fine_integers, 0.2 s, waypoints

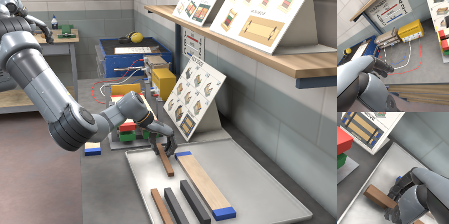R 506 -344 33, 0 -1 -100, 81 -58 1, 15, tips 17 29 123, 25 60 124, 6 61 124, -14 63 121. L 481 397 337, 0 0 -100, -100 0 0, 96, tips 17 13 122, 29 -106 123, 6 -107 125, -18 -107 121. Camera -332 -1139 625, 69 63 -36, 67 -74 0
50619,-34361,3340,27861,14357,17,1481,1660,2943,12277,2470,6013,12424,560,6136,12420,-1402,6305,12057,48080,39720,33677,22208,-22210,-5,9600,1691,1272,12193,2906,-10602,12347,560,-10694,12458,-1799,-10700,12100

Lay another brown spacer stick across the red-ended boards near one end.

50788,-33900,7158,27802,14483,16,0,2147,6772,10492,2269,3903,11531,560,5014,11926,-1413,5928,11939,48061,39755,33674,22214,-22205,-2,9600,1691,1272,12193,2906,-10602,12347,560,-10694,12458,-1799,-10700,12100
